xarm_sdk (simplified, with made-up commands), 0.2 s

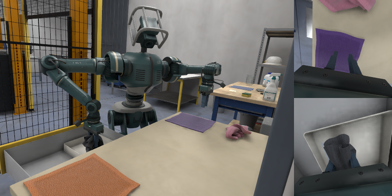R 203 -353 73, 1 0 -100, -91 -42 -1, 32. L 347 274 293, 0 0 -100, 42 -91 0, 33. Base. Camera 1120 -565 568, -85 48 -24, 47 88 8
right.set_servo_cartesian([202.8, -352.6, 72.9, -179.6, 0.0, -65.3])
right.set_gripper_position(247)
left.set_servo_cartesian([346.9, 274.2, 292.6, -179.9, -0.2, 24.9])
left.set_gripper_position(257)
base.move(0.0, 0.0, 0.0)

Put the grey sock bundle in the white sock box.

right.set_servo_cartesian([201.5, -352.5, 60.8, -179.6, 0.0, -64.8])
right.set_gripper_position(236)
